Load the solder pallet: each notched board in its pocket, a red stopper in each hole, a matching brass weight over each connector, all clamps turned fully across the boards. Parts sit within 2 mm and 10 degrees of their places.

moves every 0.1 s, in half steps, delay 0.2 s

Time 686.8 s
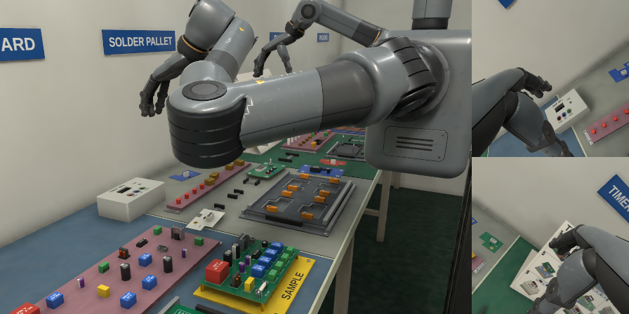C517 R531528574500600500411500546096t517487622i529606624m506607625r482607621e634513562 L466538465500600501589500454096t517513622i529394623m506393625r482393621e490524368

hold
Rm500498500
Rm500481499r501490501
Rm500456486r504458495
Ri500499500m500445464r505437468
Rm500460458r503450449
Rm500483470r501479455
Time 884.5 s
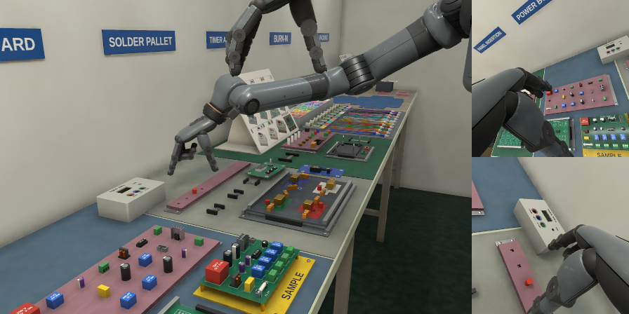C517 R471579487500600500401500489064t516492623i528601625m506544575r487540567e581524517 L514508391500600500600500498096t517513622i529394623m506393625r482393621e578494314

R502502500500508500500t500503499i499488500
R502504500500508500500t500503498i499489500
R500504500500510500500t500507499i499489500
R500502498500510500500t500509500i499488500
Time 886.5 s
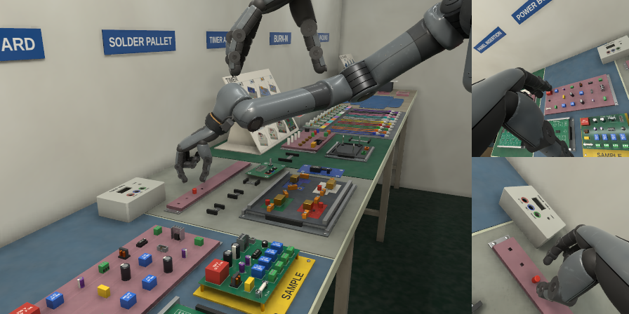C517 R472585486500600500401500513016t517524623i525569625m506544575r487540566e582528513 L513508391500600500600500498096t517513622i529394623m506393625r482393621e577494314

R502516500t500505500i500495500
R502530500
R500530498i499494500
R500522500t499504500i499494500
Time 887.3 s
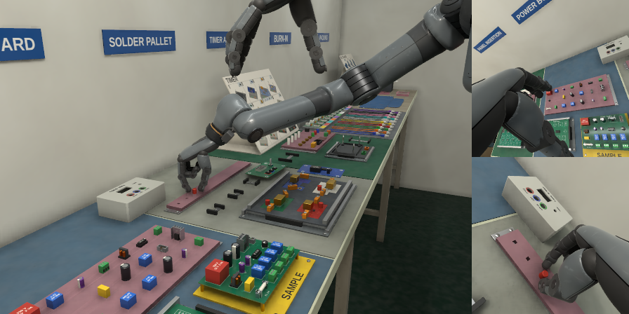C517 R472592486500600500401500513005t517530623i525560625m506544575r487540566e582530511 L513508391500600500600500498096t517513622i529394623m506393625r482393621e577494314

Rt500502500
Rt501503499i500494497m500500499
Rt501507498i499491496m500499497r500500497
hold
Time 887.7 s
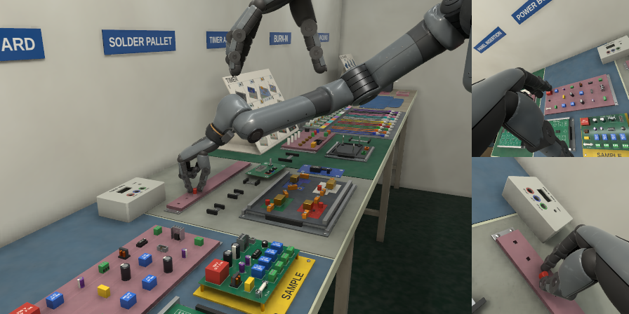C517 R472591486500600500401500513001t516532624i524555626m506544575r487540566e582530511 L514508391500600500600500498096t517513622i529394623m506393625r482393621e577494314

Rt501509498i499492497m500500497r500500497
R502494500m500500497r500500497
R502486500m500500497r500500497
R500464502
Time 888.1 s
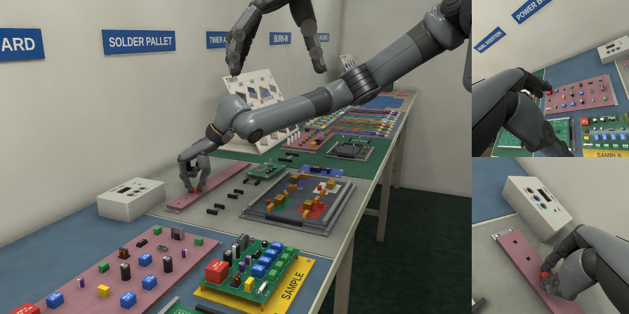C517 R472591486500600500401500513000t516532623i524554625m506543572r487540563e582530511 L513508391500600500600500498096t517513622i529394623m506393625r482393621e577494314

R507442503t503508498m500500497r500500497
R544436504500508500500
R585448508500518500500m500500497r500501498e559506560
R615470512500528500500
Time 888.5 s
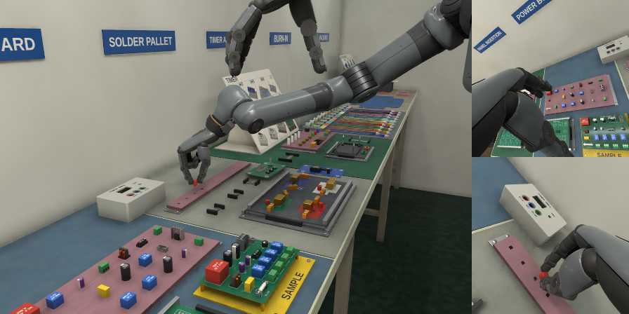C517 R473584486500600500401500513000t515533624i524554625m506543569r487540560e583529514 L513508391500600500600500498096t517513622i529394623m506393625r482393621e577494314

R629490513500532500500
R631500511500536500500m500501498r500501499
R629502511500538500500
R629502511500538500500e588514523
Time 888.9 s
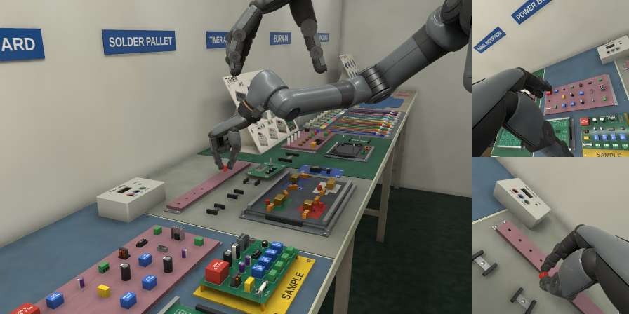C517 R496577488498600500405499531000t516533624i524554625m506543566r487541558e599532525 L514508391500600500600500498096t517513622i529394623m506393625r482393621e577494314

R631504511500536500500e587510519
R631516513500534500500e590508513
R620530511500530500500e589506507
R579548507502522500500e560508496
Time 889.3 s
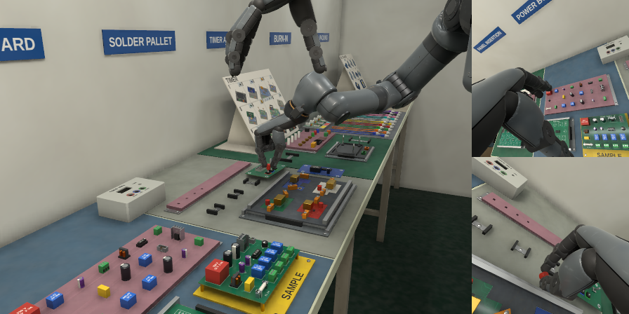C517 R524577490497600500417497556000t516533624i524554625m506544564r487542557e619536530 L513508391500600500600500498096t517513622i529394623m506393625r482393621e577494314

R535558503502512498500e527510491
R510540500
hold
R500502500
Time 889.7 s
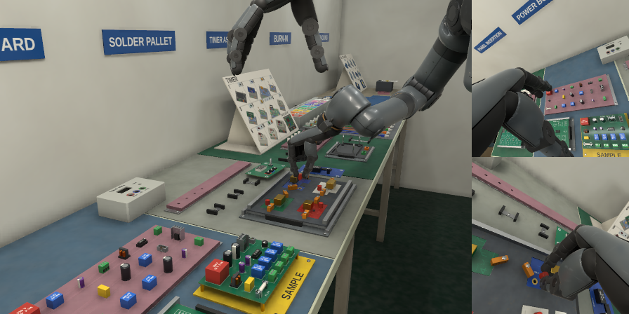C517 R542586492497600501428497569000t516533624i524554625m506544564r487542557e633537530 L514508391499600500600501498096t517513622i529394623m506393625r482393621e577494314

hold
R500500500500500498500
R496506501493502487500
R493512504487502476500
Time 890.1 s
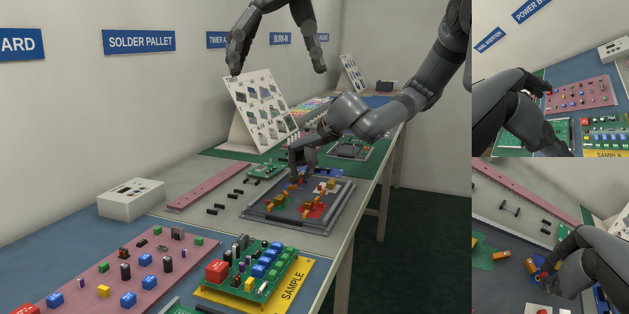C517 R542587492497600501428497569000t516533624i524554625m506544564r487542557e633538530 L514508391500600500600500498096t517513622i529394623m506393625r482393621e577494314

R495512503490500482500
R498506502
R500504502
R500504502
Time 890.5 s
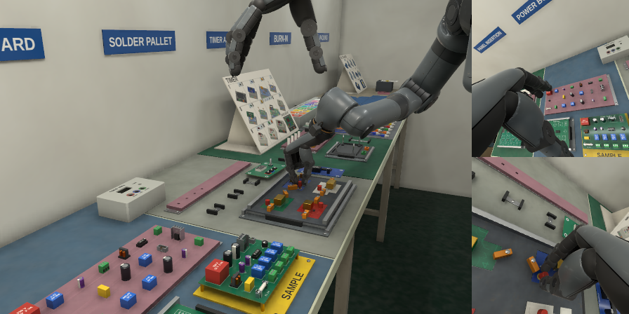C517 R542590492509599495429510569000t516533624i524554625m506544564r487542557e630539529 L513508391500600500600500498096t517513622i529394623m506393625r482393621e578494314

hold
R500502500
hold
R500502500
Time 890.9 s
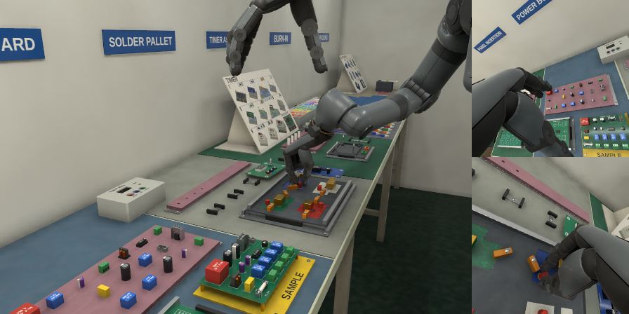C517 R542590492509599495429510569000t516533624i524554625m506544564r487542557e630539529 L514508391500600500600500498096t517513622i529394623m506393625r482393621e577494314

hold
hold
Rt502504499i500496499
Rt500499500i500499500
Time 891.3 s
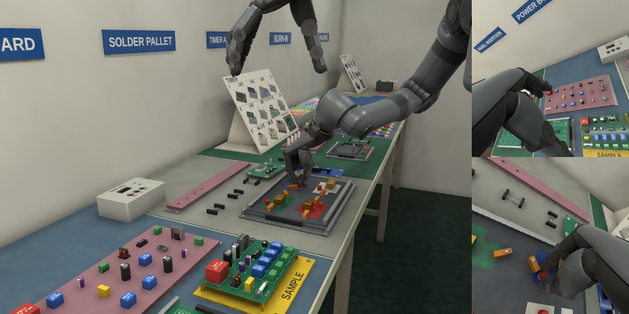C517 R542590492509599495429510569000t516533624i524554625m506544564r487542557e630539529 L514508391500600500600500498096t517513622i529394623m506393625r482393621e577494314

Ri500501500
Rt500498500i500501500
Rt500498500i500502500
Rt500497500i500503500
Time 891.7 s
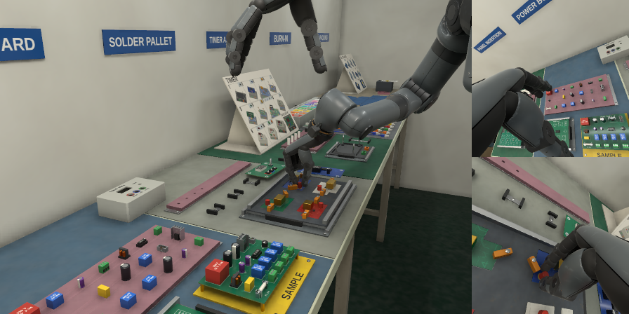C517 R541590492509599495429510569002t516531624i524555626m506544564r487542557e630539529 L514508391500600500600500498096t517513622i529394623m506393625r482393621e577494314

Rt500493500i501511499m500499504r500499503
Rt501492500i501512500m500500506r500499505
Rt501496500i501509500m500499507r500499505
Rm500500506r500499505
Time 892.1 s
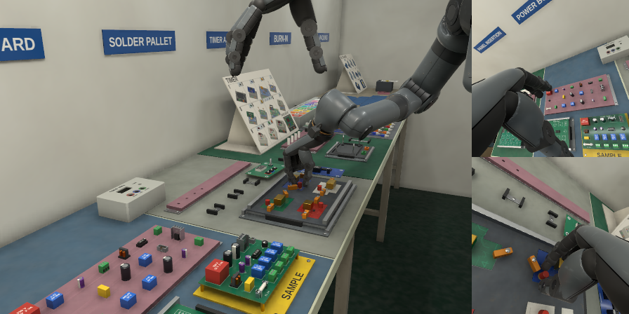C517 R542591492509599495429510569008t516528624i525560625m506544565r487542558e630539529 L514508391500600500600500498096t517513622i529394623m506393625r482393621e577494314

Rr500499504
Rm500501502r500500503
Rr500500502
Rm500500501
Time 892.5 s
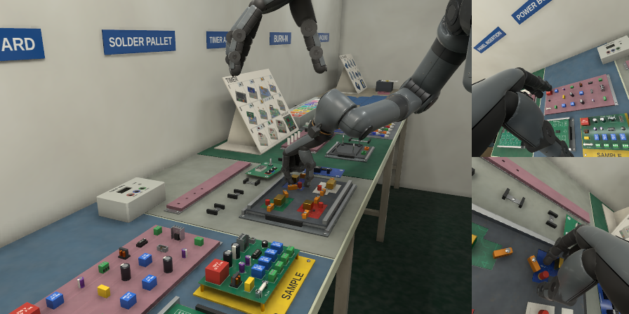C517 R542591492509599495429510569016t517523624i525569625m506543573r487540565e630539529 L514508391500600500600500498096t517513622i529394623m506393625r482393621e577494314

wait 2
R500494500
R500486500
R505478497
R513474493496500501500
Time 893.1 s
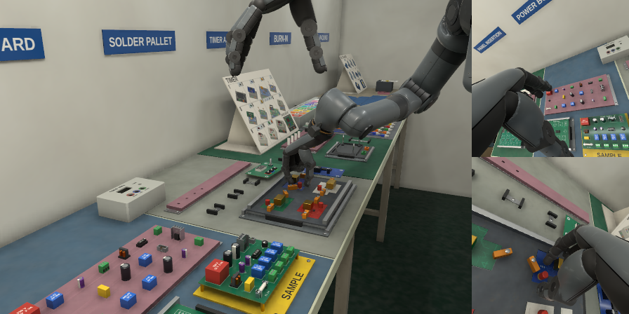C517 R541590492509599495429510569016t517523624i525569625m506543575r487540567e630539529 L514508391500600500600500498096t517513622i529394623m506393625r482393621e577494314

R520478490
R526490487496500501500
R524502489
R513510493
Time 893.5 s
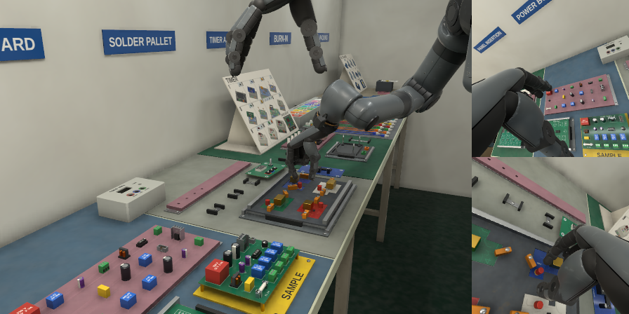C517 R544585491509599493429511569016t517523624i525569625m506543575r487540567e632538530 L513508391500600500600500498096t517513622i529394623m506393625r482393621e577494314

R502516500
R495520503e496498503
R496516503
hold
